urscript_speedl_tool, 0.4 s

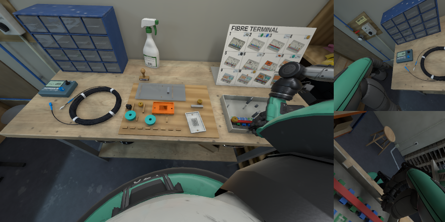R 368 405 203, -28 96 2, 2 2 -100, 16, tips 15 31 124, 24 60 125, 6 63 125, -10 42 57, -22 42 52. L -462 63 133, 1 100 0, 45 0 -89, 96, tips 15 12 123, 21 -106 124, 4 -106 125, -13 -107 122, -28 -104 102. Base. Head -18 52. Camera 1364, 1 82 57, 100 -2 0

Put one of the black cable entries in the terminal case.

speedl(in_tool([0.007, 0.000, 0.002, 0.00, 0.06, 0.00]), a=5) # right
rq_move(253) # right
set_thumb([0.000, 0.000, 0.000]) # right
set_index([0.001, 0.003, 0.002]) # right
set_middle([0.000, 0.000, 0.000]) # right
set_ring([0.000, 0.000, 0.000]) # right
set_little([0.000, 0.000, 0.000]) # right
speedl(in_tool([0.000, 0.000, 0.000, 0.00, 0.00, 0.00]), a=5) # left
rq_move(0) # left
set_thumb([0.000, 0.000, 0.000]) # left
set_index([0.000, 0.000, 0.000]) # left
set_middle([0.000, 0.000, 0.000]) # left
set_ring([0.000, 0.000, 0.000]) # left
set_little([0.000, 0.000, 0.000]) # left
set_base([0.000, 0.000, 0.000])
set_head([0.00, 0.00])
